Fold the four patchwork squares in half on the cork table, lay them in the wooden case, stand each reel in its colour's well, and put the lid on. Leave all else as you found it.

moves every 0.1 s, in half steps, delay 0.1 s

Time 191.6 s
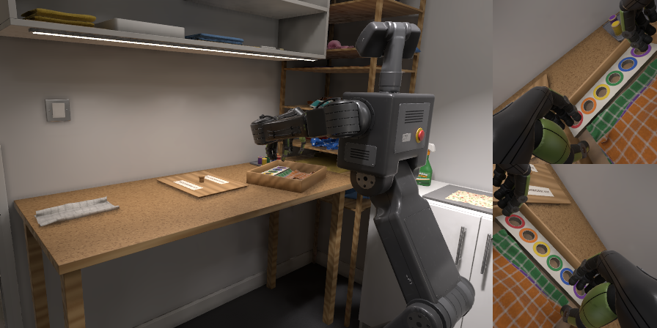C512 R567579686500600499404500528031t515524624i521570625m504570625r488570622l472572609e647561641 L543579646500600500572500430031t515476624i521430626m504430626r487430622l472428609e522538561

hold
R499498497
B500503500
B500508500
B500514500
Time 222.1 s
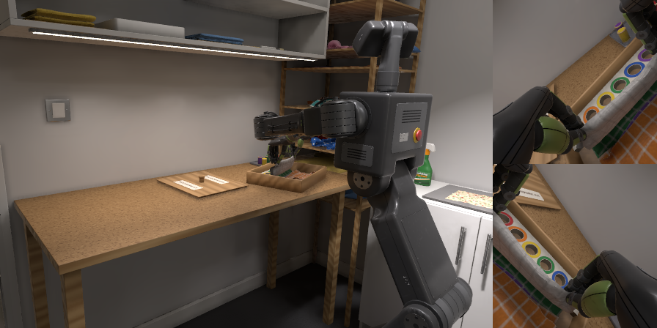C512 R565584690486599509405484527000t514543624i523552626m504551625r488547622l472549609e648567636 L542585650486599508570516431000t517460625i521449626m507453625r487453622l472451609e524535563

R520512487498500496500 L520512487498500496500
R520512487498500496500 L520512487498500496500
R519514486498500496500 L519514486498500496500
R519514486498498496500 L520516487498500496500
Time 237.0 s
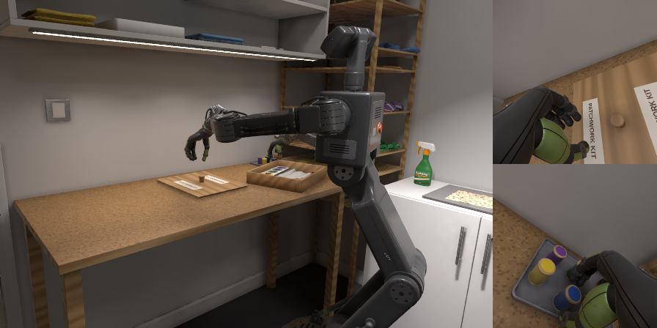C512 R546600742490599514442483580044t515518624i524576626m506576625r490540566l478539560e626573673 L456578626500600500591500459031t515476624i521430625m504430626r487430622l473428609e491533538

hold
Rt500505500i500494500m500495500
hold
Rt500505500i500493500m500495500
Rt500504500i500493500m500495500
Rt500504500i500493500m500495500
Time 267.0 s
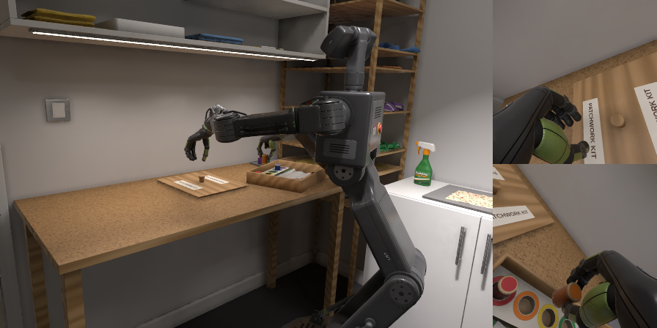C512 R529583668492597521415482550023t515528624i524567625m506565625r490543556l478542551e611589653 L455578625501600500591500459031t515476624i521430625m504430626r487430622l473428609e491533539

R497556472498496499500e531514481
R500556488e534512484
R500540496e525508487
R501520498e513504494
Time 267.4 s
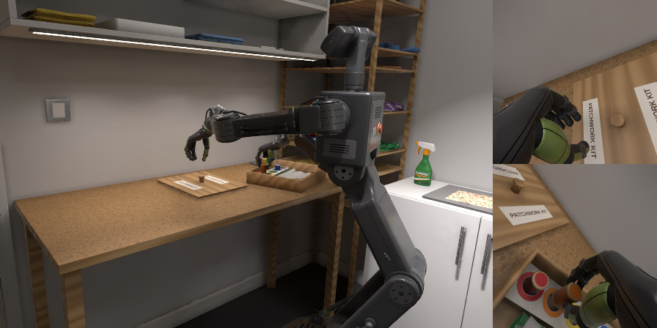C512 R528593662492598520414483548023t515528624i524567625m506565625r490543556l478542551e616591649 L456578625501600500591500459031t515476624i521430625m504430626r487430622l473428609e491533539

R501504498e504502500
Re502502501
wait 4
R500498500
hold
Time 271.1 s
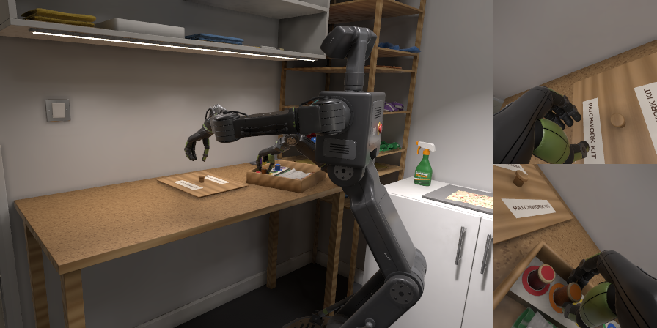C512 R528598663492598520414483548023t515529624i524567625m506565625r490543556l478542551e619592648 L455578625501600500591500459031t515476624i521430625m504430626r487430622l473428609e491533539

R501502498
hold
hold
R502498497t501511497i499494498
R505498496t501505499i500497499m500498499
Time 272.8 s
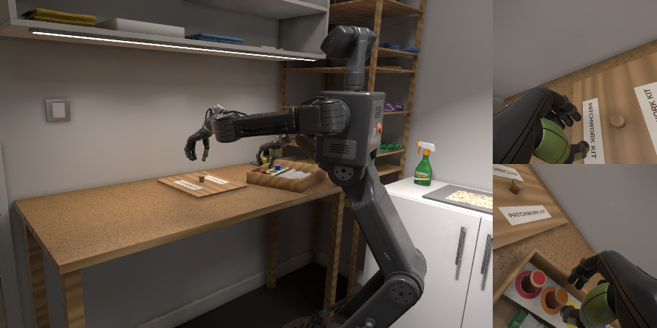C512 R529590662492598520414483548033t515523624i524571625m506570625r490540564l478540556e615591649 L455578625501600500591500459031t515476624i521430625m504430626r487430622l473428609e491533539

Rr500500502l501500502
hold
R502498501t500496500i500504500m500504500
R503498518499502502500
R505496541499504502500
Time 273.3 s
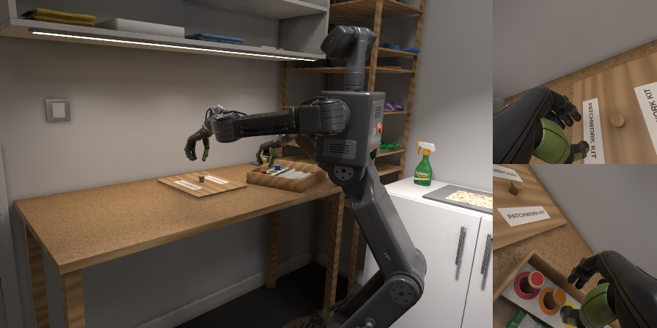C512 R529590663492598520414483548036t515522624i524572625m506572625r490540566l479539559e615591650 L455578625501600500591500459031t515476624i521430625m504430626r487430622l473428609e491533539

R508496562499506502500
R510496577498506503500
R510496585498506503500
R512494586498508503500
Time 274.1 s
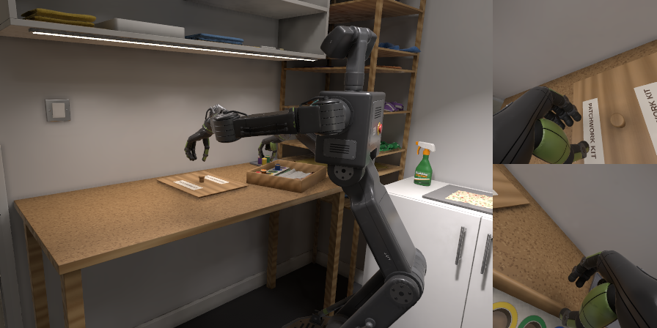C512 R532589697490598517420482557040t515519624i524575625m506574625r490540566l479539559e621585660 L456578626501600500591500459031t515476624i521430625m504430626r487430622l473428609e491533539

R510494582498508503500
R509494584498508503500
R510494585498508503500
R511494583499508502500
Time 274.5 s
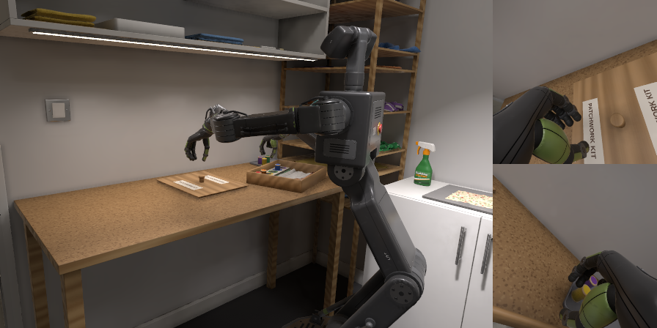C512 R534588716490598515424482563040t515519624i524575625m506574625r490540566l479539559e620581665 L456578626500600500591500459031t515476624i521430625m504430626r487430622l473428609e491533539

R510494582499508502500
R509496579498508503500
R511494583498508503500
R510494582498508503500
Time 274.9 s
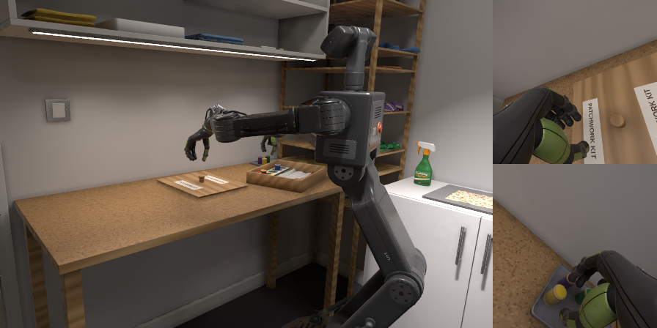C512 R536588735489598513428483567040t515519624i524575625m506574625r490540566l479539559e617575671 L456578626500600500591500459031t515476624i521430625m504430626r487430622l473428609e491533539

R509496584499508502500
R507504578499506502500
R502530556501504503500
R496556533502504501500
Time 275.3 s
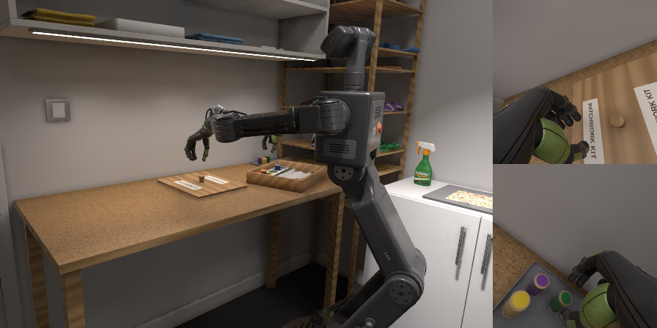C512 R538589754488599512432483571040t515519624i524575625m506574625r490540566l479539559e611567677 L456578626500600500591500459031t515476624i521430625m504430626r487430622l473428609e491533538

R493558515
R495540504
R498518499
hold
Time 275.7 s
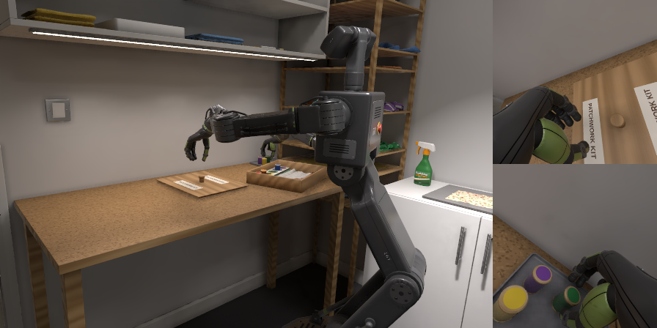C512 R537600757488598513433483572040t515519624i524575625m506574625r490540566l479539559e608567676 L455578626501600500591500459031t515476624i521430625m504430626r487430622l473428609e491533538

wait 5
R500496496
hold
hold
R503498495t500506500i500496500m500495500
R504498493
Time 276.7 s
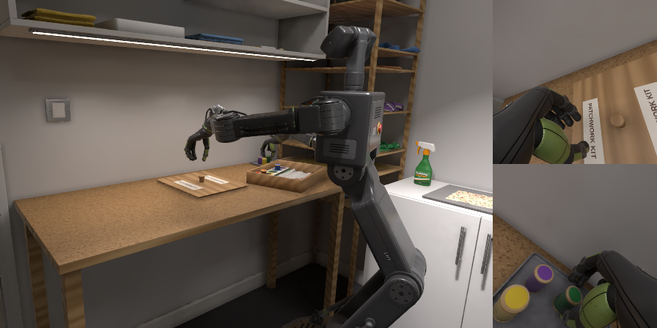C512 R537600757488598513433482572040t515519624i524575625m506574625r490540566l479539559e608568676 L456578626501600500591500459031t515476624i521430625m504430626r487430622l473428609e491533538

Ri500496500m500495500
Rt500504500i500496500m500495500
Rt500504500i500496500m500495500
Ri500496500m500495500
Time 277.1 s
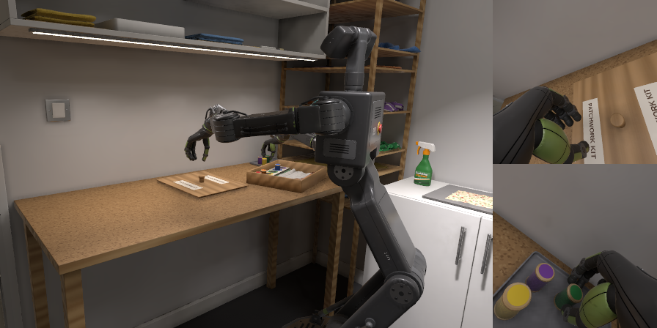C512 R537600757488598513433482572029t515525624i524570625m506569625r490540566l479539559e608568676 L456578626501600500591500459031t515476624i521430625m504430626r487430622l473428609e491533538

Rt500499500i500496500m500500499
Ri500496500m500501499
Ri500495500
Rt500506499i499500500m500497500
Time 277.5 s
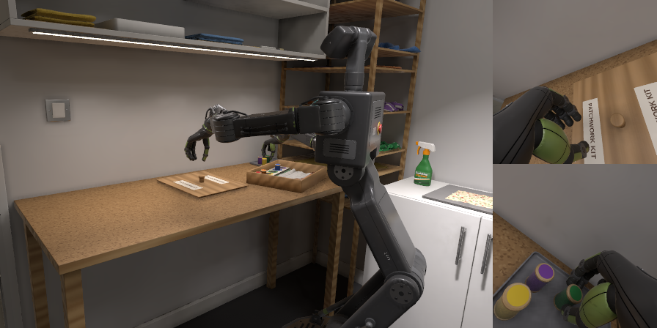C512 R537600757488598513433482572027t515525625i524566625m506567625r490540566l479539559e608568676 L456578626501600500591500459031t515476624i521430625m504430626r487430622l473428609e491533538

Rt501511498i499499499m500494499r500500497l500500498
Rt501510498i499500499m500495499
Ri500497499r500500497l501500497
R502496497t500509498i500496499m500495498r500500497
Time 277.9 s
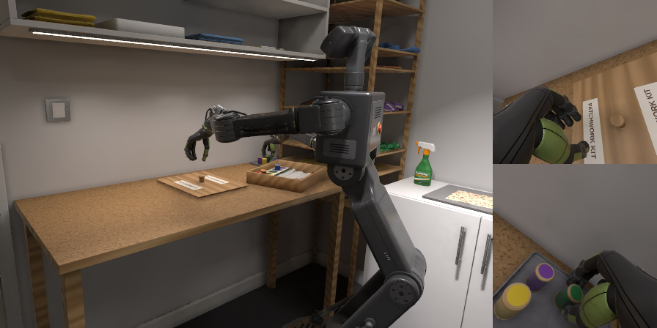C512 R537600757488598513433482572024t515527624i524566625m506566625r490540564l479540558e608568676 L456578626501600500591500459031t515476624i521430625m504430626r487430622l473428609e491533538

Rr500500497l501501498
Ri499496499l500500498
Rt500510498r500500497l500500498
Rl500500498
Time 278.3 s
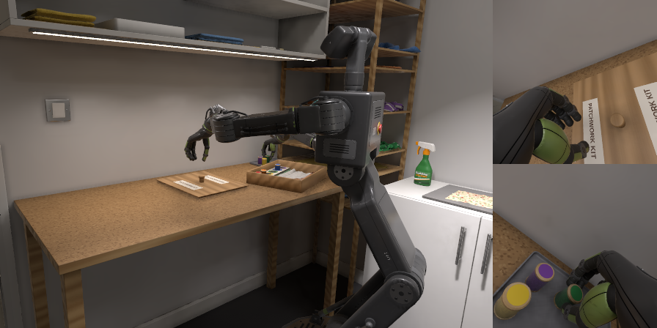C512 R537600757488598513433482572024t515527624i524565625m507566625r490540561l479540555e608568676 L456578626501600500591500459031t515476624i521430625m504430626r487430622l473428609e491533538

R501494498
R501478498r500501497l500501498
R500460496
R502440497
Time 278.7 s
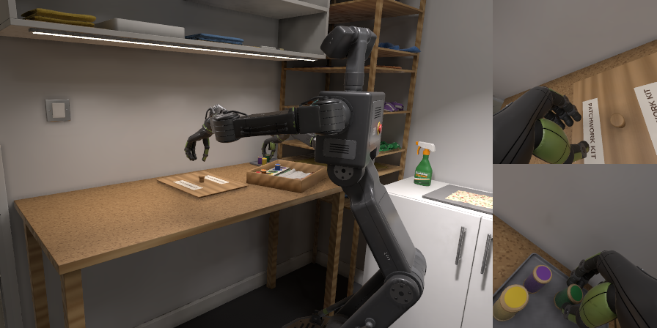C512 R537598757488598513433482572024t515527624i524566625m507566625r490541558l478541553e608568676 L456578626501600500591499459031t515476624i521430625m504430626r487430622l473428609e491533538

R502430494r500501499l500501499
R502434478500498500500
R502448459500496500500
R506470442500494500500m499494498r499501499
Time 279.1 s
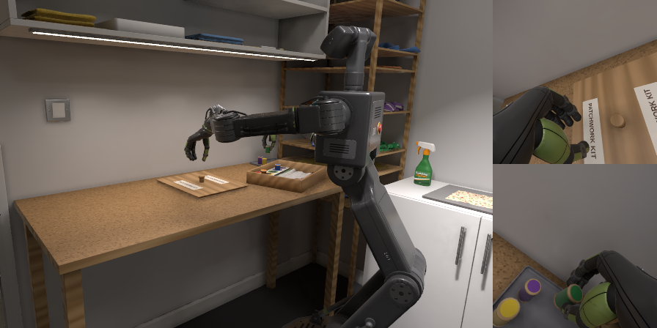C512 R537585754488598513432482572024t515527624i524566625m507566625r490542557l478542551e609565678 L455578626501600500591499459031t515476624i521430625m504430626r487430622l473428609e491533538

R507488429500494500500t500512497i500495499m499493498
R506496423500494500500t500513497
R504496422497492501500t500514496
R504498422497492501500m500493497r500501500
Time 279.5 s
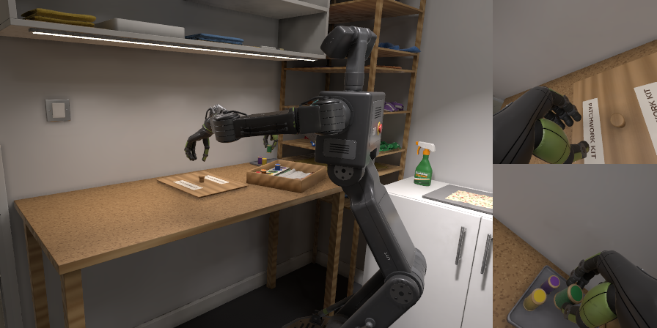C512 R538582739487598513429482568023t515527624i524565625m506566625r490542556l478542551e616571675 L456578625501600500591499459031t515476624i521430625m504430626r487430622l473428609e491533538

R505498425500494500500i499495498
R505498425500494500500m500492497
R504498422498492499500
R504498422498492499500
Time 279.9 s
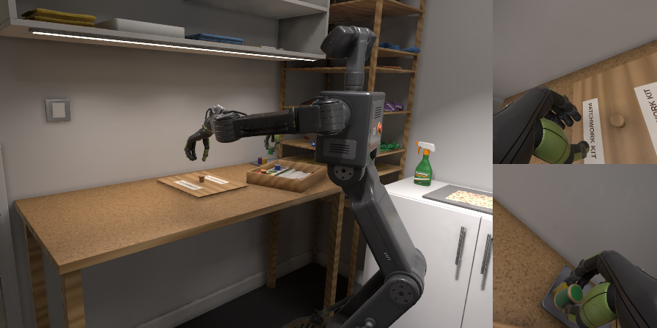C512 R539582722486598512426482565023t515528624i524565625m506566625r490543556l478542551e622576670 L456578626501600500591499459031t515476624i521430625m504430626r487430622l473428609e491533538

R505496425500494500500
R505496425500494500500
R505498425498492499500
R503498424498492499500t500511497i499496499m500493498
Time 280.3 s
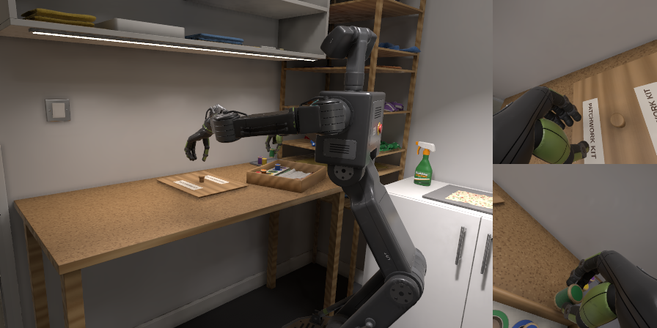C512 R540582706486598511422482561023t515528624i524565624m506566625r490543556l478542551e626580665 L456578626501600500591499459031t515476624i521430625m504430626r487430622l473428609e491533539

R503498424500494500500t500509498i499497500m500494498
R505502425500492500500
R504510429500492500500
R504534453
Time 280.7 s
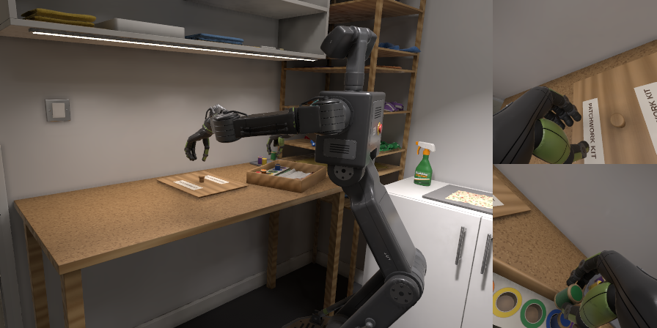C512 R541583690485598510419482556024t515527624i524565625m506566625r490543556l478542551e628584661 L456578625501600500591499459031t515476624i521430625m504430626r487430622l473428609e491533539

R503556476
R501552491
R499536497
R501518498
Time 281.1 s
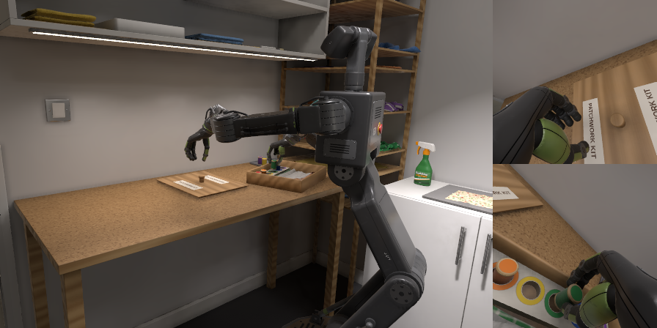C512 R541593685485598510419482555024t515527624i524565625m506566625r490543556l478542551e633587654 L456578626501600500591500459031t515476624i521430625m504430626r487430622l473428609e491533539

hold
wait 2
R499496497
hold
R499498497
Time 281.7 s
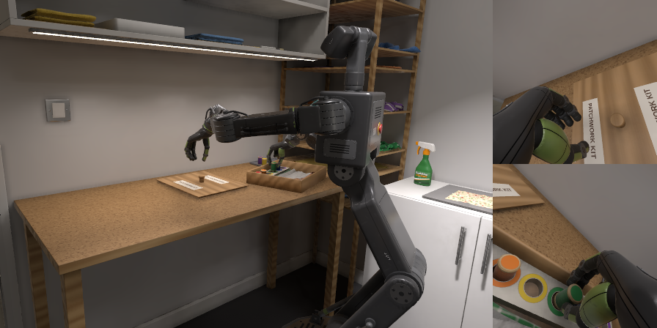C512 R541595685485598510419482555024t515527624i524565625m506566625r490543556l478542551e634588653 L456578626501600500591500459031t515476624i521430625m504430626r487430622l473428609e491533539

R499498497
R499500497
R499502497
R501506498t499509498
R502506497
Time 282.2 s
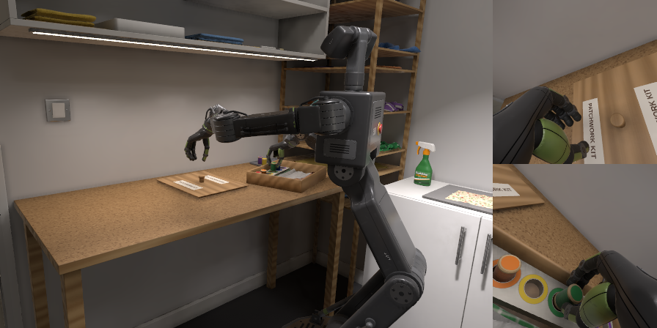C512 R541596685485598510419482555024t515527624i524565625m506566625r490543556l478542551e634588653 L456578626501600500591500459031t515476624i521430625m504430626r487430622l473428609e491533539

R502506497
R499506497
R499504497
hold
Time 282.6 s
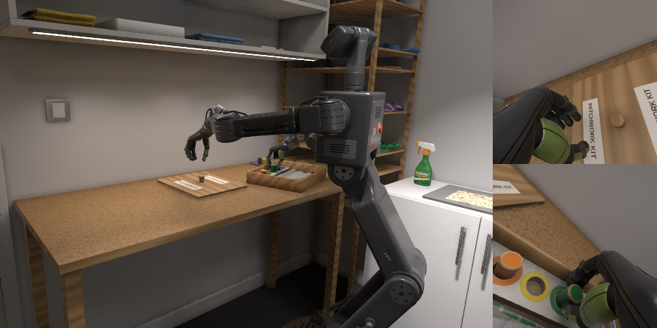C512 R541598685485598510419482555024t514527624i524565625m506566625r490543556l478542551e635589652 L456578626500600500591500459031t515476624i521430625m504430626r487430622l473428609e491533539

hold
hold
R502498497t500507498i500498499m500496498
R503496495t500502500i500499500m500499500
Rt500499500i500501500m500501500
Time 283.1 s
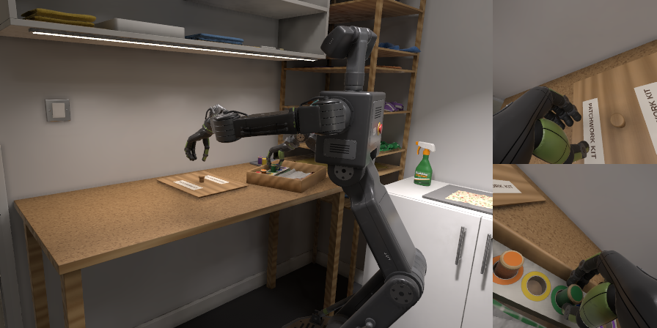C512 R541598685485598510419482555024t514527624i524565625m506566625r490543556l478542551e635589652 L456578626501600500591500459031t515476624i521430625m504430626r487430622l473428609e491533539

R504494498t500497500i500503500m500503500
R504492498t500496500i500504500m500504500
R502488497t500497500
R501484498i500503500r500499502l500499501
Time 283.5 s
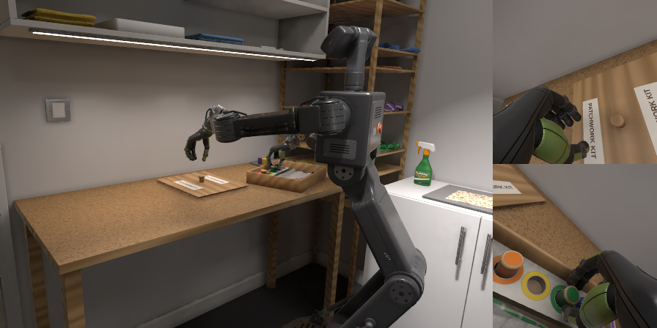C512 R541597685485598510419482555031t514523624i524569625m506570625r490543556l478542551e635588652 L456578626501600500591500459031t515476624i521430625m504430626r487430622l473428609e491533539

R501480498r500500504l500500503
R501474498t501500500r500499504l500499504
R501472498
R499472497r500497504l501498505
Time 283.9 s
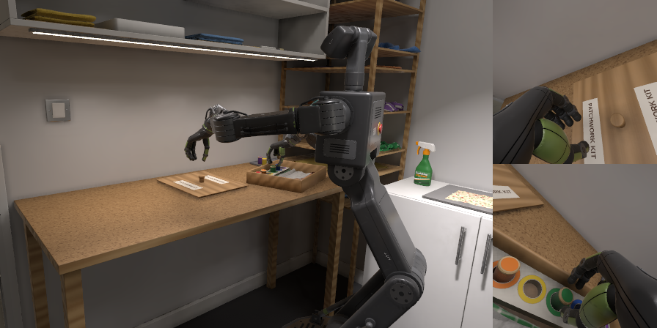C512 R541593685485598510419482555033t514522625i524571625m506571625r490542560l478541554e634588653 L456578626501600500591500459031t515476624i521430625m504430626r487430622l473428609e491533539

R499476497r500498504l501498503
R501484498r500499504l501499503
hold
Rr500500502l500500501
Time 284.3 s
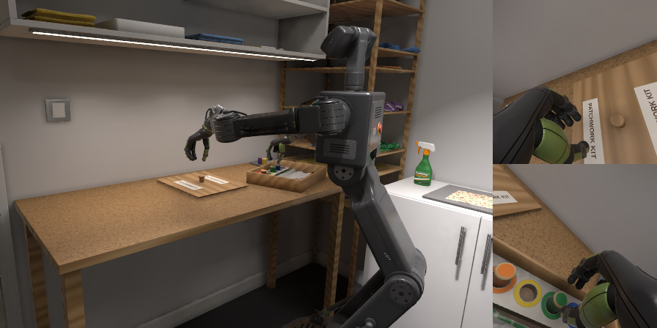C512 R541589685485598510419482555033t515522625i524571625m506571625r490540564l478539558e632587656 L456578626501600500591500459031t515476624i521430625m504430626r487430622l473428609e491533539

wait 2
Re485514483
Re471524467
Re469522466
hold
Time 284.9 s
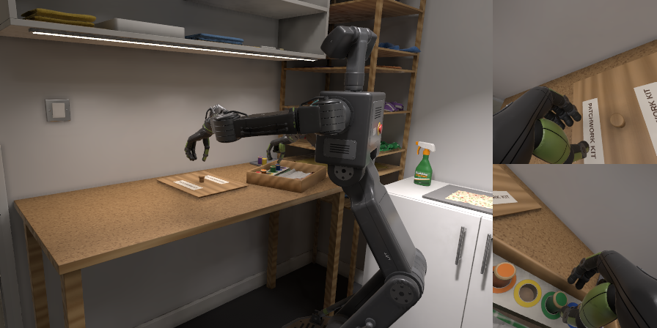C512 R541589685485598510419482555033t515522625i524571625m506571625r490540566l478539559e629589652 L456578626501600500591500459031t515476624i521430625m504430626r487430622l473428609e491533539

hold
hold
R501496517500494500500t500497500i500504500m500504500
R497496538500488500500
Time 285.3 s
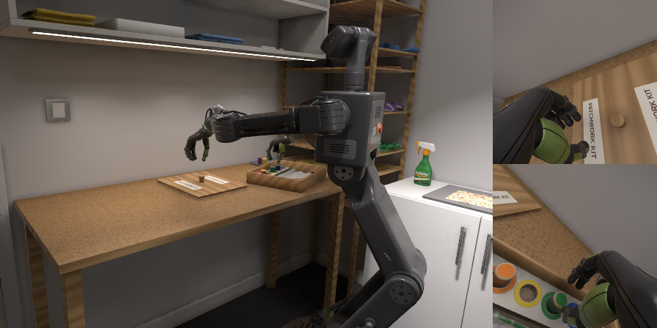C512 R541589685485598510419482555033t515522625i524571625m506571625r490540566l478539559e627591650 L455578625501600500591500459031t515476624i521430625m504430626r487430622l473428609e491533539

R491496558500484500500t500497500
R491496575500482500500
R489494581500480500500e485470547
R491492582500478500500e480468547
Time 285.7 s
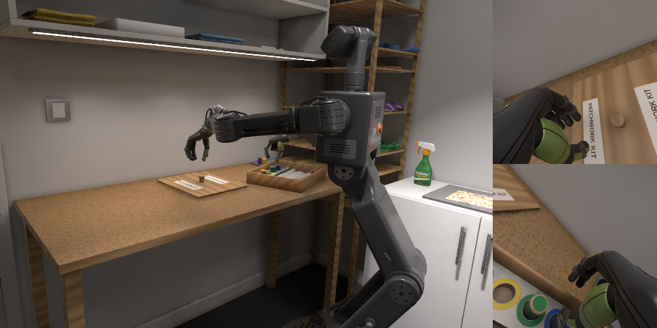C512 R540589697485599508413483546040t515520625i524575625m506574625r490540566l478539559e627586658 L456578626501600500591500459031t515476624i521430625m504430626r487430622l473428609e491533539

R490492579502478501500
R490492579502480501500
R490494579502480501500
R490494579502478501500
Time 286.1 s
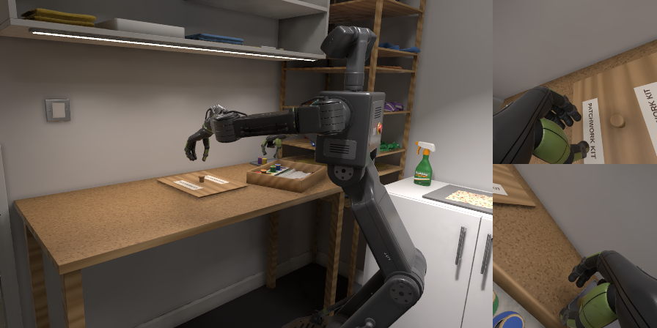C512 R537588716484599505406483531040t515519625i524575625m506575625r490540566l478539559e623578668 L456578626500600500591500459031t515476624i521430625m504430626r487430622l473428609e491533539

R490498579500478500500
R488506575500480500500
R487532551503486499500
R487558525503494499500
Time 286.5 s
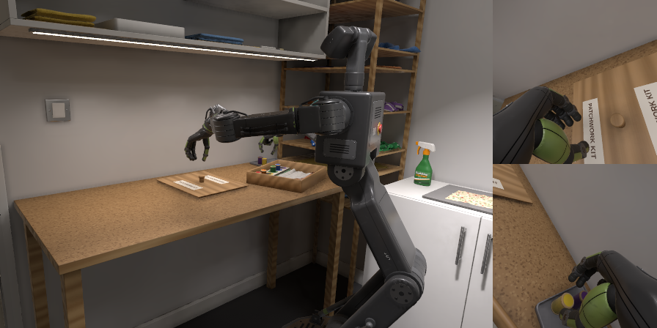C512 R534588734483598502403483515040t515519625i524575625m506575625r490540566l478539559e613567678 L456578626500600500591500459031t515476624i521430625m504430626r487430622l473428609e491533538

R490556505
R496538500
R499520497
hold
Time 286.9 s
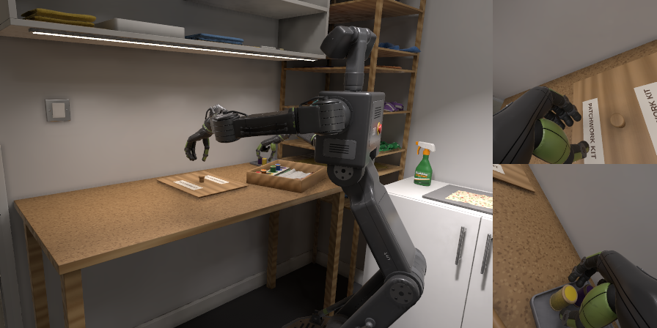C512 R532599738483598502402483512040t515519625i524575625m506575625r490540566l478539559e609567677 L456578626501600500591500459031t515476624i521430625m504430626r487430622l473428609e491533538

R500498496
hold
hold
hold
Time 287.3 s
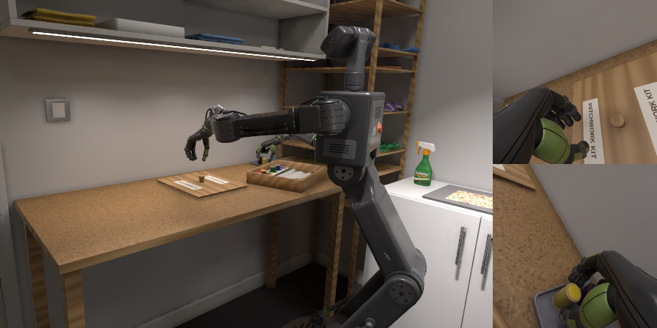C512 R532600738483599502402483513040t515519625i524575625m506575625r490540566l478539559e609567677 L455578626501600500591500459031t515476624i521430625m504430626r487430622l473428609e491533538

Rt500506500i500496500m500495500
R500496496
Rt500506500i500496500
Rt500505500i500496500m500495500
Rt500505500i500496500m500495500
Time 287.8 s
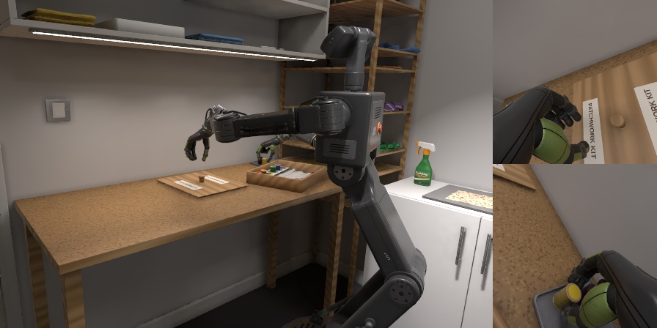C512 R532600737483599502402483513030t515525625i524571625m506570625r490540566l478539559e609567677 L456578626501600500591500459031t515476624i521430625m504430626r487430622l473428609e491533538

Ri500496500
Rt500501500i499500500m501500500
Rt501506498i499498499m500498499l501500500
Rt501512497i499496499m500495498r500500497l501501498
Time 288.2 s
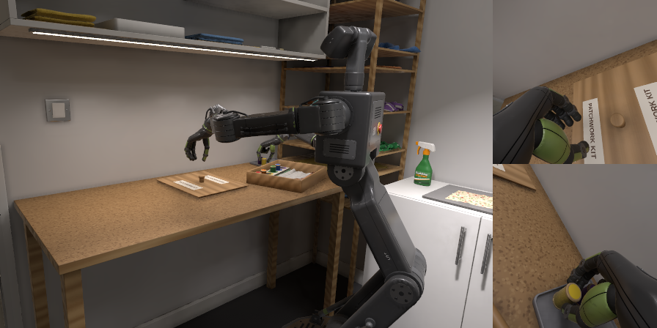C512 R532600737483599502402483513026t515527625i524569625m506567626r490540566l478539559e609567677 L456578626501600500591500459031t515476624i521430625m504430626r487430622l473428609e491533538

Rt501515495i499493498m500493497
Rt501513496r500500497l501500497
Rm500493498r500500497l501500498
Rt501513497l501500498
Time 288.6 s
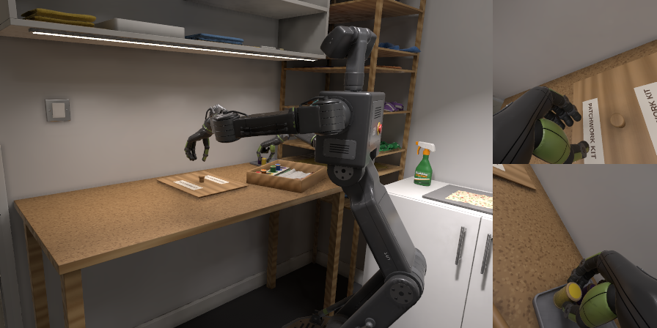C512 R532600737483599502402483513023t515529624i523568625m506566625r490540563l479540557e609567677 L456578626501600500591500459031t515476624i521430625m504430626r487430622l473428609e491533538

Rr500500497l500500498
Rr500500497l500500498
hold
Rr500501497l500501498
hold
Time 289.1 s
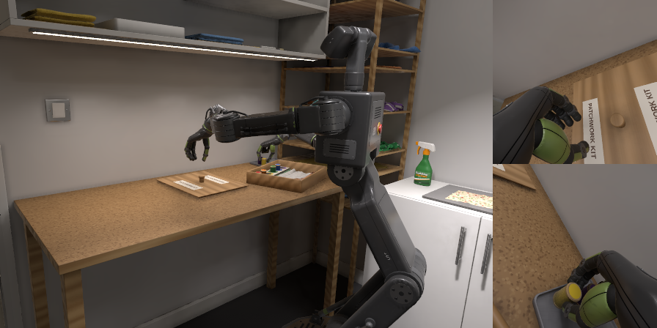C512 R532600737483599502402483513023t515529624i523568625m506566625r490540559l479540554e609567677 L456578626501600500591500459031t515476624i521430625m504430626r487430622l473428609e491533538

R499494497
R499478497r500501499l500501498
R502460497
R502442497
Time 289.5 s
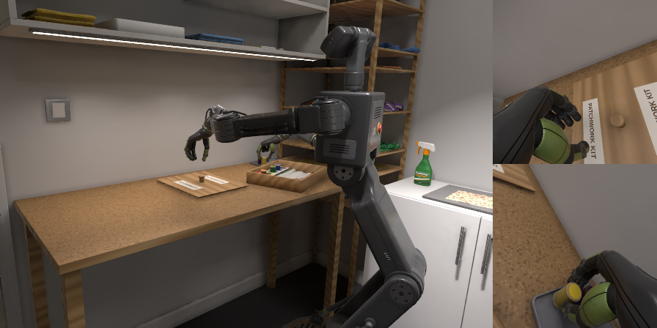C512 R532597737483599502402483513023t515529624i523568625m506566625r490541557l478541552e609567677 L455578626501600500591499459031t515476624i521430625m504430626r487430622l473428609e491533538

R502430494i500494499r500501499
R502434478500502500500
R503448457500506500500
R505472439500510500500
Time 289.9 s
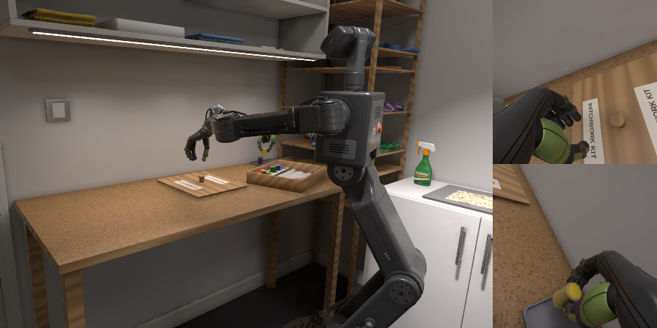C512 R532584734483599503402483514023t515529624i524568625m506566625r490542556l478541551e610564679 L456578626501600500591499459031t515476624i521430625m504430626r487430622l473428609e491533538

R504488429499512502500
R505496425499514502500e525540468
R505498425500514500500e520538468
R503498424500512500500
